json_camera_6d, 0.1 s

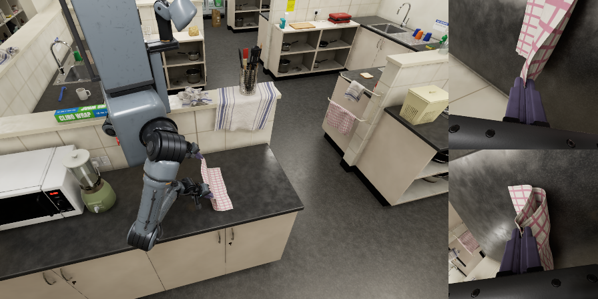R -77 255 1336, 49 37 79, -82 51 27, 3. L -152 49 1555, 53 45 72, -78 59 20, 3. Base. Camera 2139, 0 -73 -68
{"right": {"position": [-0.077, 0.255, 1.336], "rotation": [0.303, 0.780, -0.548, -0.819, 0.507, 0.269], "gripper": 0.003}, "left": {"position": [-0.152, 0.049, 1.555], "rotation": [0.337, 0.667, -0.664, -0.779, 0.594, 0.201], "gripper": 0.003}, "base": [0.000, 0.000, 0.000]}

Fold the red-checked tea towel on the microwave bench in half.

{"right": {"position": [-0.115, 0.288, 1.353], "rotation": [0.293, 0.764, -0.575, -0.825, 0.506, 0.251], "gripper": 0.006}, "left": {"position": [-0.191, 0.082, 1.571], "rotation": [0.328, 0.665, -0.670, -0.787, 0.586, 0.196], "gripper": 0.005}, "base": [0.000, 0.000, 0.000]}
